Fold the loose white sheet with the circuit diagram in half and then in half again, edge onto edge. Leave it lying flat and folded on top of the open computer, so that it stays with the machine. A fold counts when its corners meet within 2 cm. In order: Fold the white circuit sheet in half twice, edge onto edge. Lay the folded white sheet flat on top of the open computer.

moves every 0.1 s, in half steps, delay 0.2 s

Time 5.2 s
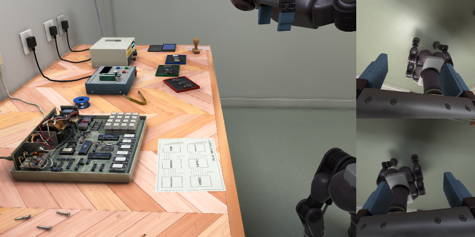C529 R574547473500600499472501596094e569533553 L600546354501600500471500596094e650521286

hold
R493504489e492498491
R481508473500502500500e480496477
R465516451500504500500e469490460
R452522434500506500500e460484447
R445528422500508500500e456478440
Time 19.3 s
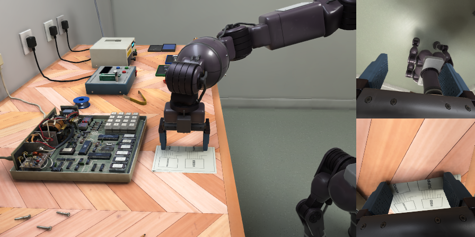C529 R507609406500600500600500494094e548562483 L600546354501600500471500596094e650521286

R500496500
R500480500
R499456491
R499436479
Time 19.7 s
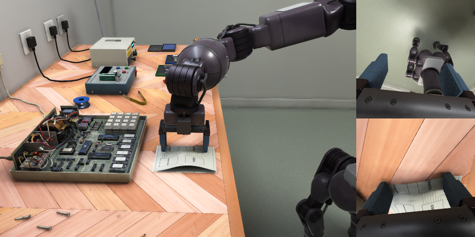C529 R507608406500600500600500494094e548562483 L600546354501600500471500596094e650521286

R498438455
R497454442
R498476455
R500488481
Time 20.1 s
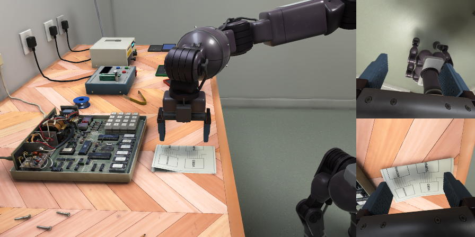C529 R506596399500600500600500494094e547555475 L600546354501600500471500596094e650521286

hold
R500500500
hold
hold
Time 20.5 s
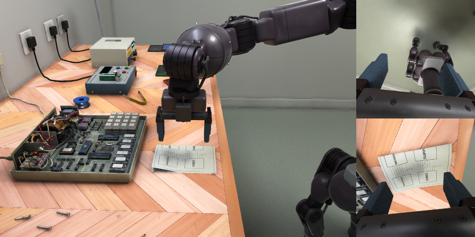C529 R506595396500600500600500494094e547554473 L600546354501600500471500596094e650521286

R499500502
R499500502
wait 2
R500518506
R498538512
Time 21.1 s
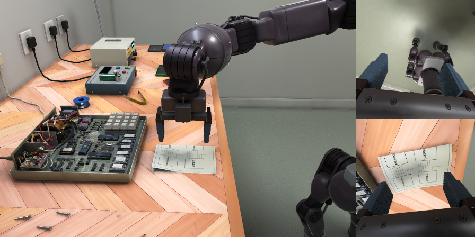C529 R506595396500600500600500494094e547554473 L600546354501600500471500596094e650521286

R498556512
R498556506
R501546503
R500532500
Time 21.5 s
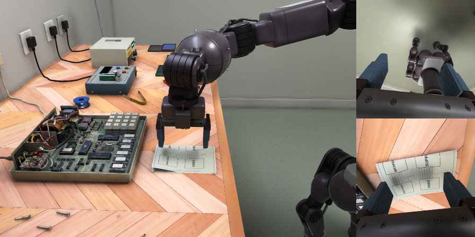C529 R506603398500600500600500494094e548559474 L600546354501600500471500596094e650521286

R500522500
R501518498
hold
hold
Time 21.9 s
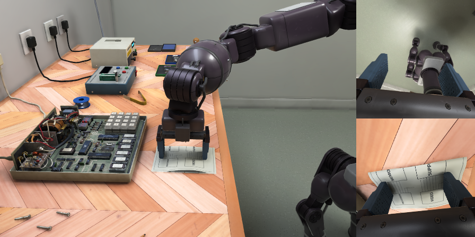C529 R506609398500600500600500494094e549561474 L600546354500600500471500596094e650521286

R500512500500502500494
hold
hold
hold
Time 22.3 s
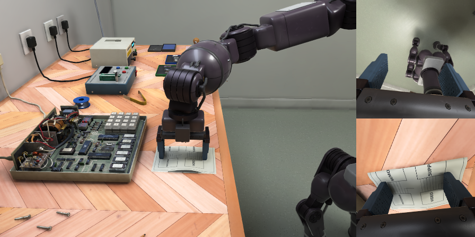C529 R506609398500600500600500493094e549561474 L600546354501600500471500596094e650521286

hold
hold
R500510500502500501494
hold
hold
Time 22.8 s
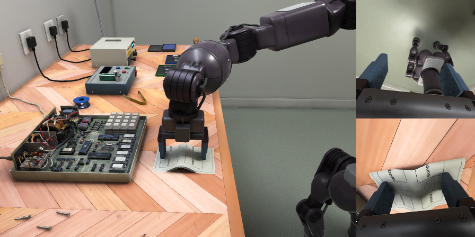C529 R506609398500600499600500493083e549561474 L600546354501600500471500596094e650521286

hold
R500512500500500500493
hold
hold
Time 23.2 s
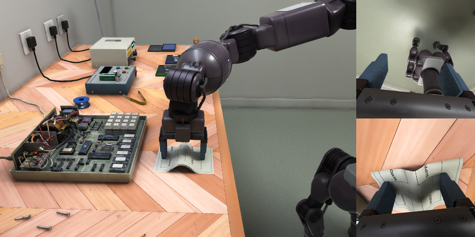C529 R506609398500600500600500493076e549561474 L600546354501600500471500596094e650521286

hold
R499510502502500501494
hold
R499508502500500500496
Re504510499
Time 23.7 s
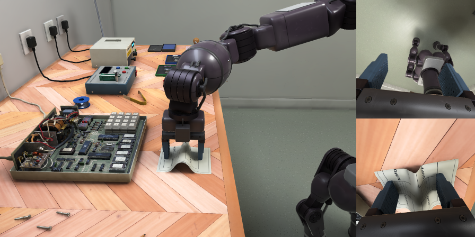C529 R506609398500600500600500493070e549561474 L600546354501600500471500596094e650521286

R499506502502500501496
R500506500502500501500
R500504500502500501494
R499502502500500500500
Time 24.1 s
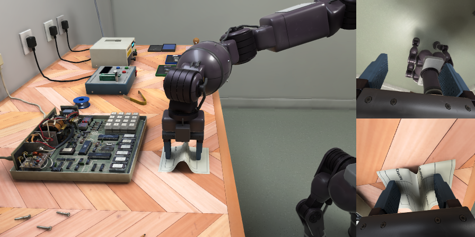C529 R506609398500600500600500494062e549562474 L600546354500600500471500596094e650521286

R499500502500500500495
R499498502
R500496500500500500494
R500494500
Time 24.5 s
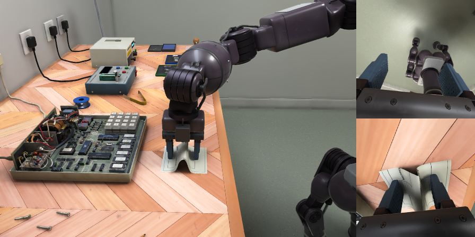C529 R506608398500600500600500494051e549562474 L600546354501600500471500596094e650521286

R500492500500500500495
R500490500
R500488500500500500494
R500486500
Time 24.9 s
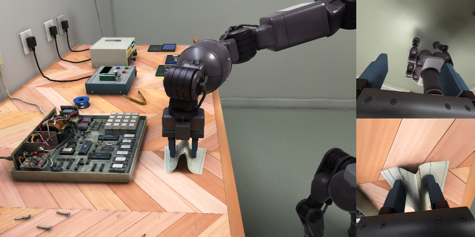C529 R506607398500600500600500494041e549561474 L600545354500600500471500596094e650521286

R500484500500500500490
R500480500
R500480500500500500490
R500484500500500500490
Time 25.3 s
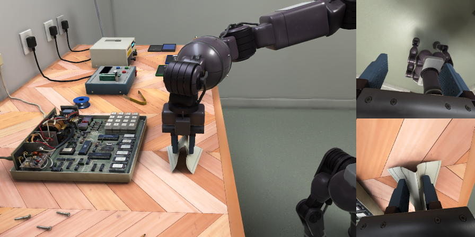C529 R506603398500600500600500494025e548559475 L600546354500600500471500596094e650521286

R500490500501500498493
R500492500501500498493
R500496500500500500493
R500500500
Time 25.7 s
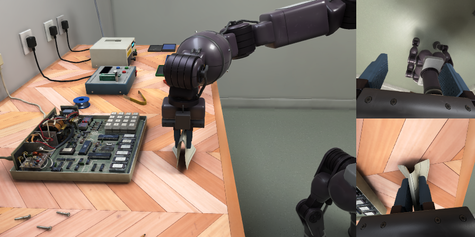C529 R506600398500600500600500494015e548557475 L600546354501600500471500596094e650521286

R500504500
R500504500500500500495
hold
hold
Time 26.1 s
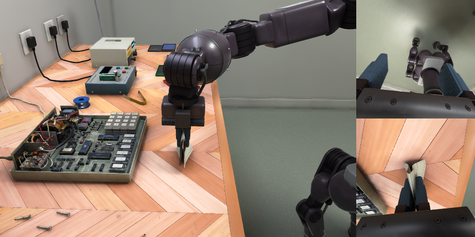C529 R506600398500600500600500494002e548557475 L600546354501600500471500596094e650521286

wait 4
R501502498
hold
hold
R500500500
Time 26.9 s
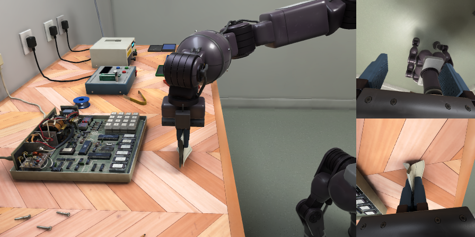C529 R506600398500600500600500494002e548558475 L600546354501600500471500596094e650521286

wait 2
R500502500500500500533
R500502500500500500540
R500502500500500500540
R500500500500500500540
R500500500500500500540
R500502500500500500533
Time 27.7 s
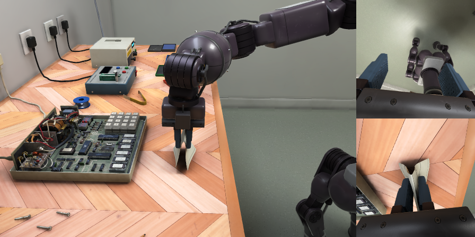C529 R506600398500600500600500494028e548558475 L600546354501600500471500596094e650521286

R500504506
R501508515500500500510
R501512523
R502516526500500500468
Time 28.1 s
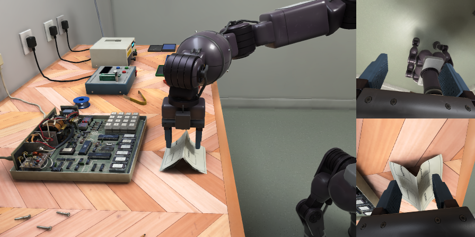C529 R506601399500600500600500494068e548558476 L600546354501600500471500596094e650521286

R501514521
R501510515500500500460
R501504509501500498460
R501500503501500498460
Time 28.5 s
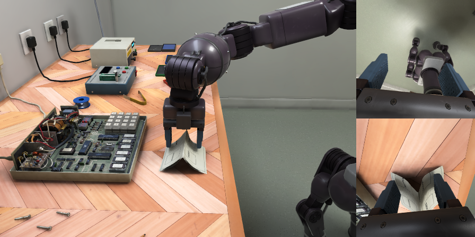C529 R506603403499600500600500494048e548560481 L600546354501600500471500596094e650521286

R500496500
R501496498
R500494500
R500494500
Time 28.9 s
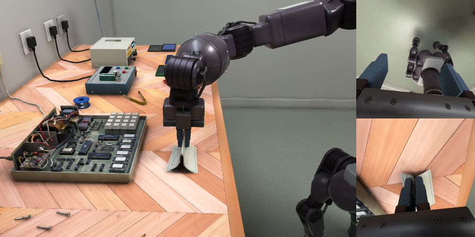C529 R507603404500600500600500494002e548560481 L600546354501600500471500596094e650521286

hold
R500498500500500500530
R500502500
R500504500500500500540
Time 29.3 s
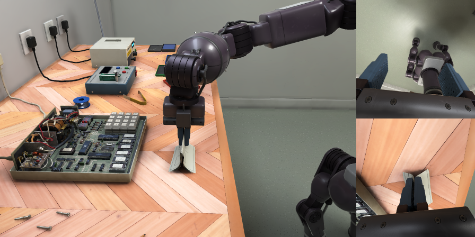C529 R507602404500600500600500494002e548559481 L600546354501600500471500596094e650521286

R500506500500500500540
R500504500500500500540
R500502500500500500540
R499498497500500500532
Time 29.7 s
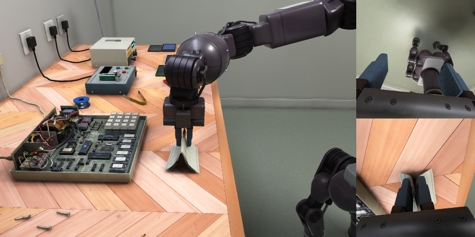C529 R507603404500600500600500494028e548560481 L600546354501600500471500596094e650521286

R499494485
R498492466
R497494444
R495494431499500502489
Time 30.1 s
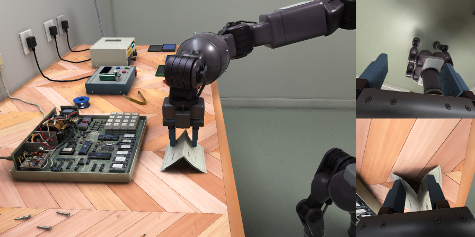C529 R506602401501600500600499494053e548559477 L600546354501600500471500596094e650521286

R495500431
R496502440499500502460
R497506463500500500462
R499502483500500500460
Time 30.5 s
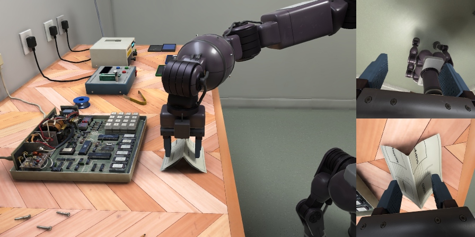C529 R505602388500600500600500494042e551556463 L600546354501600500471500596094e650521286

R499500496500500500490
R499494497500500500494
R500494500500500500495
R500494500
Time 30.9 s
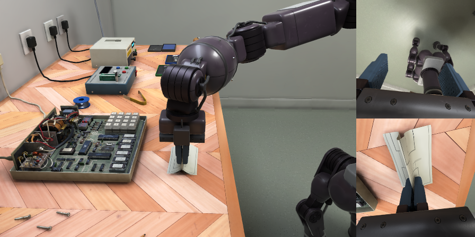C529 R505602385500600500600500494009e552556459 L600546354501600500471500596094e650521286

R499494502
R500492500
hold
hold
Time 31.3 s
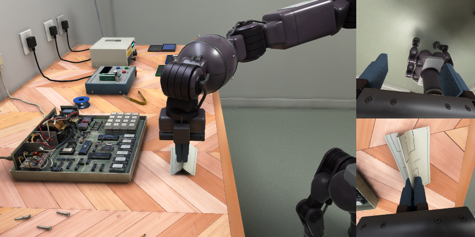C529 R505601386500600500600500494002e551555460 L600546354501600500471500596094e650521286

hold
R500494500
R500484500
R498470499
R498468499
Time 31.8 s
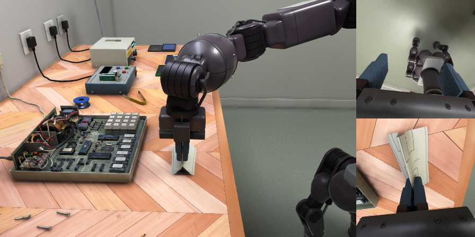C529 R505599386500600500600500494002e551554460 L600546354501600500471500596094e650521286

R498478499
R500492500
hold
hold
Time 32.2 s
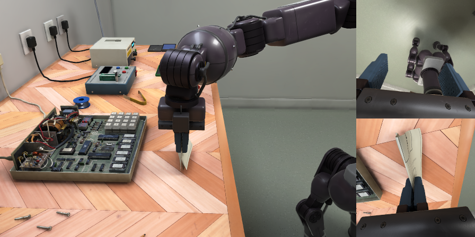C529 R505595386500600500600500494002e551552460 L600546354501600500471500596094e650521286

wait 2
R489484503501500503500
R473470504501500504500
R461464504501500515500
R454472506502500528500
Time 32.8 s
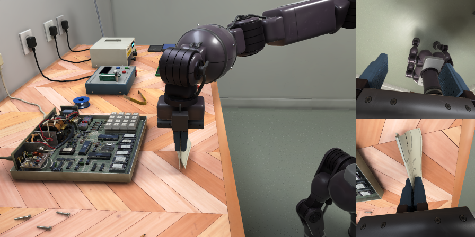C529 R503592386499600500600501494002e550550459 L600546354501600500471500596094e650521286

R443478509501500536500
R434482510500500538500
R430488509502500539500
R428492508502500539500
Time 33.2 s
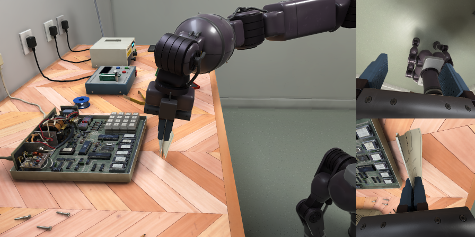C529 R492587388477597501597523494002e550546460 L600546354501600500471500596094e650521286

R425502510502500539500
R425508510502498539500
R428514508504498539500
R430518509502500539500
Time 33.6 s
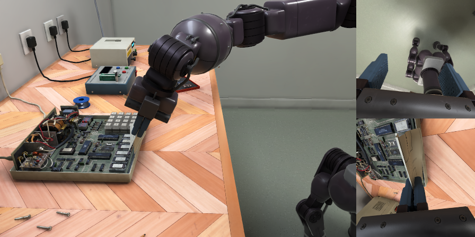C529 R477587389453588503588547494002e550545458 L600546354501600500471500596094e650521286

R437526507502500539500
R443532507503500537500
R455534504502500532500
R465532504500500525500
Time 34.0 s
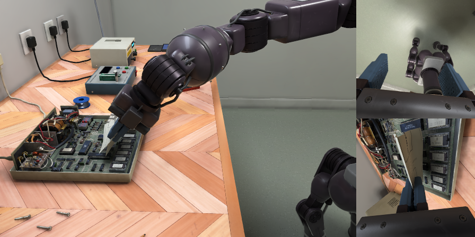C529 R464591391432573504573569496002e552548454 L600546354501600500471500596094e650521286

R476528503500498515500
R485526501
R494516500
hold
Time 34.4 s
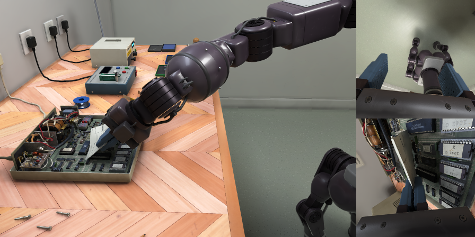C529 R458597392423564504564577496002e555552449 L600546354501600500471500596094e650521286

hold
hold
hold
R498500499500502500523
R496498501500502500540
